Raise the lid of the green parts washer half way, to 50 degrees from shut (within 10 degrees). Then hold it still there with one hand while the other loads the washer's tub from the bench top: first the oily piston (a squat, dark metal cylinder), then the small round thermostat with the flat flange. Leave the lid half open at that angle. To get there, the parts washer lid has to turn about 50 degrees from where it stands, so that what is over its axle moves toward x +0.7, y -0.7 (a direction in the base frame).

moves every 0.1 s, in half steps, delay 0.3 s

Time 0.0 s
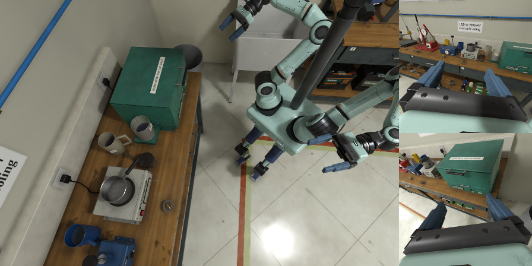C564 R520665463425552461460510591094e620647438 L588662305403514480482515597094e685657380

hold
R500494500e491488489 L500494500e494492503
R499480499e478464471 L499478499e483474509
R497460497e463438457 L497458497e471454514
R496442496499500501500e456422450 L496440496499500501500e461440518
R494436497e452418452 L496434496e457436520
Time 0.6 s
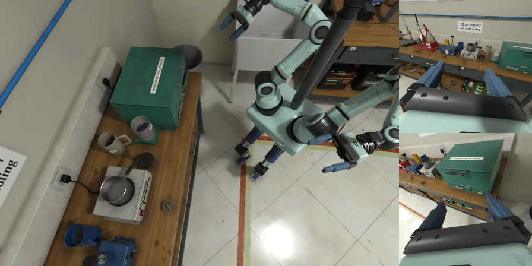C564 R520665463425552460460510591094e620647438 L588662305403514480482515597094e685657380

R497440500e452420455 L499442499e455442521
R501456501500500500500e453430459 L501458501501500499500e457452523
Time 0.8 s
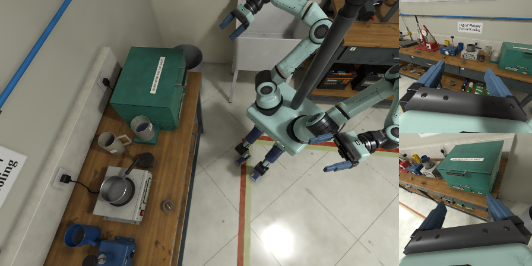C564 R521662463424552460460511591094e618644435 L588659306403513480482515597094e683654381

R503476503501500499500e462450467 L503478503e467468518
Le481484515
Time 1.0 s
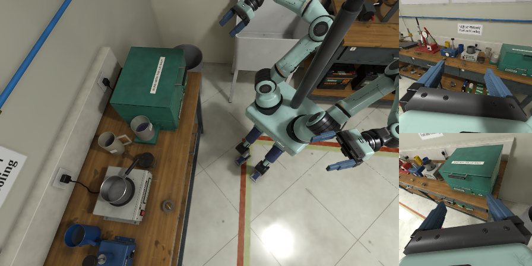C564 R520659463424552460460511591094e614637431 L587655305403513480482515597094e680649382

R503500503 L503502503
hold
